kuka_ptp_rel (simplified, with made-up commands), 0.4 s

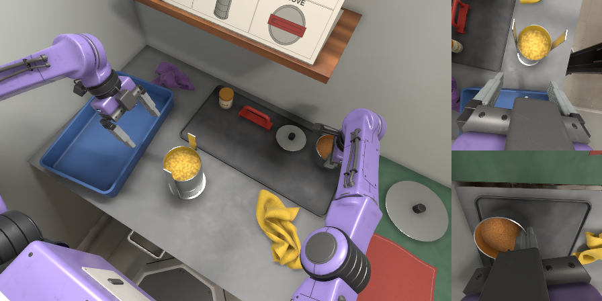R joints 93 1 37 18 -10 -94 113, 691 -191 63, 0 0 -100, -96 -26 0, 3. L joints 142 83 52 121 -30 -98 -19, 412 270 223, 4 -42 -90, -100 -9 0, 94. Torso joints 688. Base. Camera 219 -79 798, 40 22 -89, 55 -84 4

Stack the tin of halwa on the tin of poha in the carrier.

R: PTP_REL {A1 13.03, A2 5.44, A3 -3.10, A4 22.99, A5 -1.89, A6 8.54, A7 -3.19}
R: GRIP(0.4)
L: PTP_REL {A1 0.07, A2 -0.05, A3 0.06, A4 -0.03, A5 0.13, A6 -0.10, A7 0.09}
L: GRIP(94.0)
SET_base({forward -0.2, left 0.0, turn_left 0.04})
